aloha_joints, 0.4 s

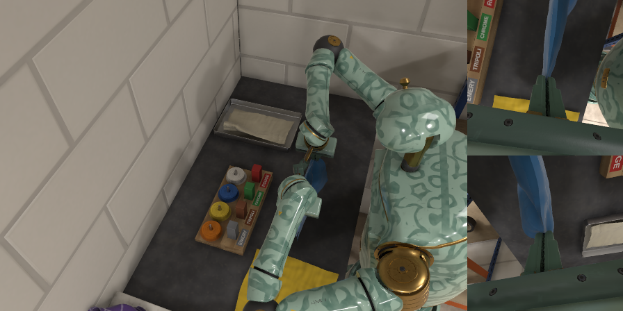R joints 126 35 -100 136 152 -123 53, 339 -182 961, -3 -34 -94, 100 -5 -1, 2. L joints 89 30 -64 133 126 -109 43, 351 28 962, -3 -38 -92, -100 4 2, 2. Torso joints 225. Base. Camera 308 688 1987, 21 -61 -77, -96 -27 -5
[1.551, 0.522, -1.115, 2.326, 2.202, -1.900, 0.756, 0.02, 2.198, 0.612, -1.739, 2.374, 2.659, -2.142, 0.924, 0.02, 0.225, 0.000, 0.000, 0.000]

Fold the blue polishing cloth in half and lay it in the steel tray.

[1.625, 0.380, -1.205, 2.244, 2.095, -1.831, 1.030, 0.00, 2.128, 0.783, -1.700, 2.321, 2.571, -2.307, 0.595, 0.00, 0.225, 0.000, 0.000, 0.000]
